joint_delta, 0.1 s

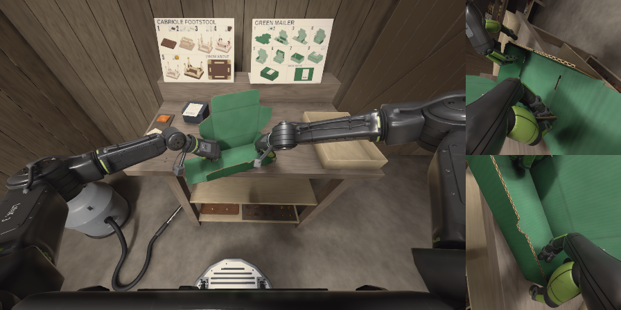R joints 102 34 -123 106 52 -52 45, 525 -147 915, 14 -38 -91, 79 60 -13, 47, tips 15 17 124, 23 77 126, 7 80 125, -10 40 67, -22 39 60. L joints 68 40 -84 91 85 -40 -55, 540 85 879, 43 -2 -90, 4 100 0, 0, tips 13 -34 124, 22 -44 123, 5 -46 122, -10 -44 55, -22 -42 51. Torso joints 441. Base. Head 0 49. Camera 99 0 1407, 66 0 -75, 0 -100 0

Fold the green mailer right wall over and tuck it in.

R518507488473585556363505t500497500i500503500m499503500r500500500l500500500 L492496498487509501487500t507460478i495516491m499512492r500500501l501501500 B500500500 E500499
